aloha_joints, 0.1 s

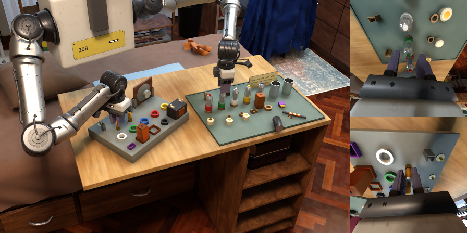R joints 48 20 -87 134 52 -107 167, 244 -24 868, 0 0 -100, -87 -50 0, 17. L joints 36 90 -62 128 74 -70 104, 316 433 901, 0 0 -100, 89 -46 0, 40. Torso joints 347. Base. Camera 1344 -492 1829, -65 43 -62, 54 84 1
[0.628, 1.576, -1.075, 2.239, 1.284, -1.220, 1.811, 0.43, 0.843, 0.355, -1.527, 2.336, 0.909, -1.861, 2.914, 0.18, 0.347, 0.000, 0.000, 0.000]

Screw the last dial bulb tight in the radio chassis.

[0.628, 1.576, -1.075, 2.239, 1.284, -1.221, 1.811, 0.43, 0.843, 0.357, -1.528, 2.335, 0.908, -1.860, 2.912, 0.31, 0.347, 0.000, 0.000, 0.000]
